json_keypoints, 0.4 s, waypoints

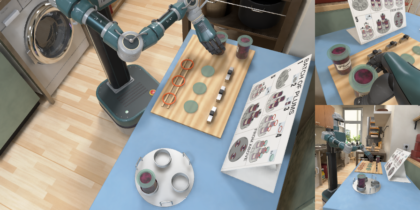R 487 293 85, 26 48 -84, 88 -48 -1, 79, tips 15 0 125, 21 93 126, 3 94 126, -12 93 122, -28 95 107. Camera 1069 -418 1052, -45 26 -85, 63 77 -10
{"arm": {"points": [456.0, 235.8, 185.8, 443.4, 316.8, 85.2, 530.0, 269.4, 84.6], "thumb": [15.2, -0.1, 124.6], "index": [21.2, 93.4, 125.6], "middle": [3.4, 93.8, 125.8], "ring": [-12.4, 93.3, 121.9], "little": [-28.0, 94.5, 107.3]}}

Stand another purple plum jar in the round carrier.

{"arm": {"points": [455.9, 235.8, 185.8, 447.0, 314.9, 85.3, 526.1, 271.6, 84.7], "thumb": [15.2, 3.9, 124.6], "index": [21.2, 89.4, 125.6], "middle": [4.4, 89.9, 125.8], "ring": [-12.4, 89.3, 121.8], "little": [-28.0, 90.5, 109.3]}}
